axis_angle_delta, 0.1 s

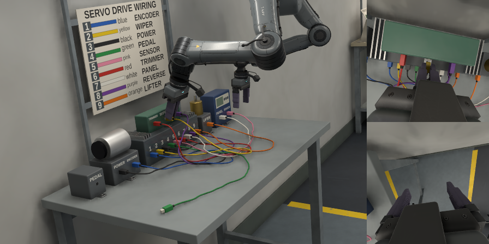R 220 -238 847, 9 -2 -100, -29 -96 -1, 94. L 372 371 965, 39 -13 -91, -32 -95 0, 11. Base. Camera -197 2014 1411, 29 -92 -27, -96 -27 -11

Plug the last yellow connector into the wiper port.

right position: 0.1 0.0 0.0
left position: 0.8 -0.3 0.2; rotation: -0.21 -0.94 0.26 0.6; gripper: 0.0
base: 0.0 0.0 0.0
